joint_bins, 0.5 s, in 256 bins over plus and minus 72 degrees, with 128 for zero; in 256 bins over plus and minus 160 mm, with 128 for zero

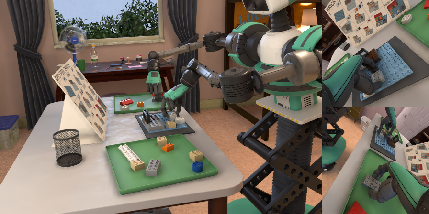R joints 112 91 -113 79 130 -77 -94, 420 -505 28, -1 0 -100, 29 96 0, 35, tips 15 21 124, 24 71 125, 7 73 125, -10 40 66, -21 40 59. L joints 89 -6 -90 91 38 -94 94, 449 -186 39, 1 -2 -100, -100 2 -1, 25, tips 15 -26 124, 24 -67 125, 6 -67 125, -10 -43 56, -22 -41 51. Torso joints 172. Base. Camera 830 967 459, -26 -92 -30, -96 29 -4

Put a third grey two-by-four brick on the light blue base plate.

128 127 128 127 128 128 128 77 128 128 128 127 127 128 128 122 128 128 128 128 128 128 128 126 128 126 126 126 130 129 28 128 128 128 128 128 128 128 128 128 128 128 128 128 128 128 128 128 128 128
